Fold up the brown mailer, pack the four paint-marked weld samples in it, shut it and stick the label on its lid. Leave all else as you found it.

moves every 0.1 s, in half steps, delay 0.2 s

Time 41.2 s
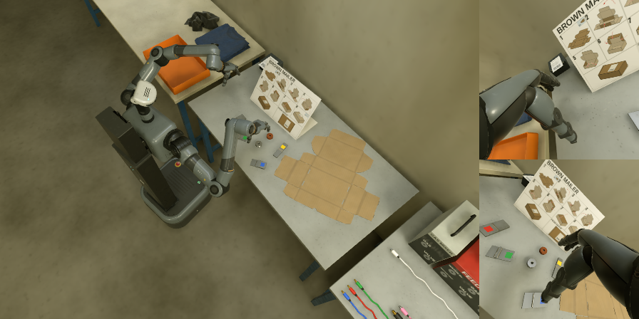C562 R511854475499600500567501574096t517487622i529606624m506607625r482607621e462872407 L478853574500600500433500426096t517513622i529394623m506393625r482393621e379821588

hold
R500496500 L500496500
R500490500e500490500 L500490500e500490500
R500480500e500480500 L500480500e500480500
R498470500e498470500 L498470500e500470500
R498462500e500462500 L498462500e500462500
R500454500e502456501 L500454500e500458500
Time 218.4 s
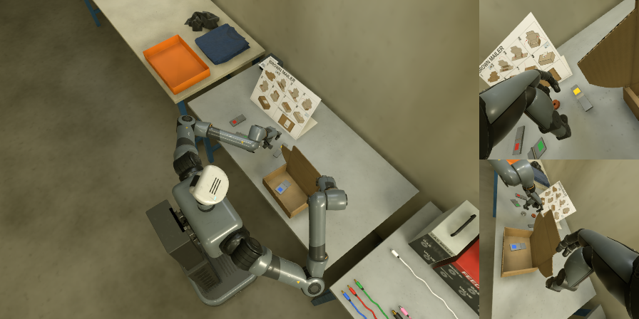C562 R576816375500600500509500600062t517507624i527586625m506586625r484586621e559828287 L532872474500600499432500427033t517487610i527420612m506456575r487459566e424821468

R501498498
hold
hold
L471514542500472500500t500502502i500498502
L443526581500446500500t500502503i500497503
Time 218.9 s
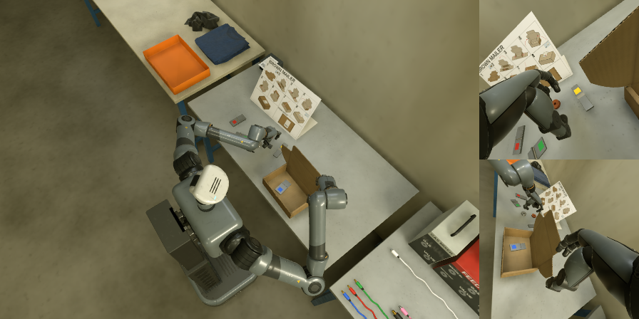C562 R576816375500600500509500600062t517507624i527586625m506586625r484586621e559828287 L532872474500600499432500427033t517487610i527420612m506456575r487459566e424821468

L428532599500434500500t500502503i500498503
L430530598500434502500e485504495
L430532596500434502500e493502497
L432532598500434502500
L432532598502434501500
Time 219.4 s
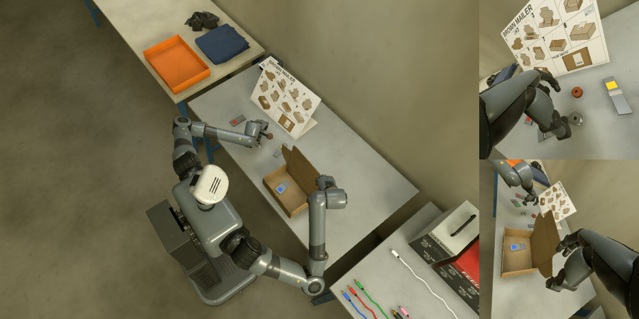C562 R576816375500600500509500600062t517507624i527586625m506586625r484586621e559828287 L517879496501600499476499403036t517490613i527417615m506456575r487459566e419822466

L430532598502434501500
L428532599500432502500
L432532596500434500500e533514501
L432532596502434501500
L437528591502438501500
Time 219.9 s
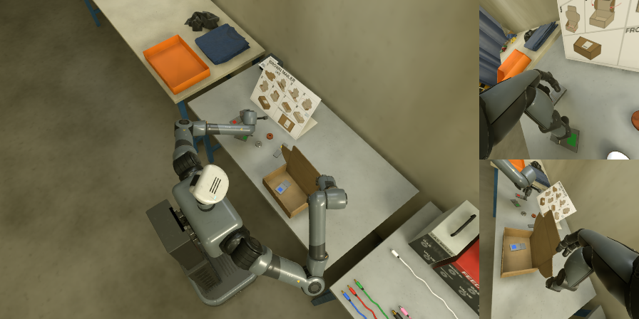C562 R576816375500600500509500600062t517507624i527586625m506586625r484586621e559828287 L498888522500600499537499407036t517490613i527417615m506456575r487459566e424827465

L462518556500462502500
L488506519502486500500
L498498500502498500500
hold
L498502499
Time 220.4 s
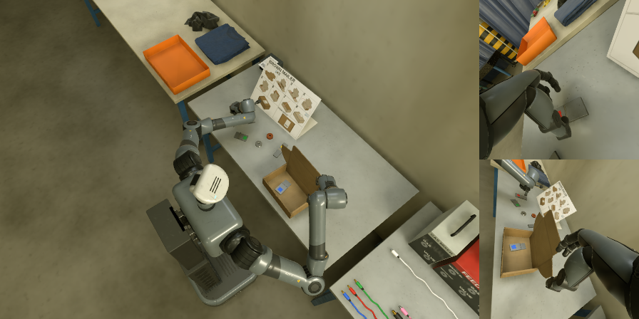C562 R576816375500600500509500600062t517507624i527586625m506586625r484586621e559828287 L487893537500600500567499426036t517490613i527417615m506456575r487459566e431829465

L485520495
L473536488502500501500
L477544491
L491544496
L500540498
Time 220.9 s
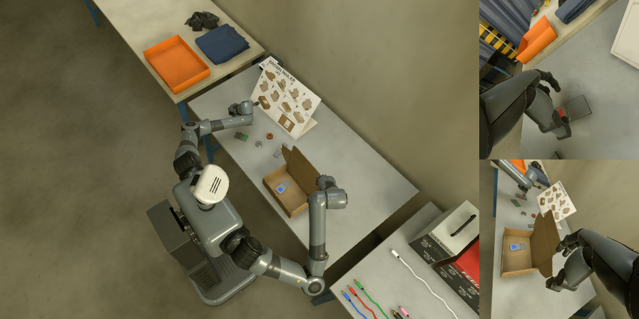C562 R576816375500600500509500600062t517507624i527586625m506586625r484586621e559828287 L484898535499600501567501426036t517490613i527417615m506456575r487459566e428831464

L502536500
L500522500
hold
L498510499
hold
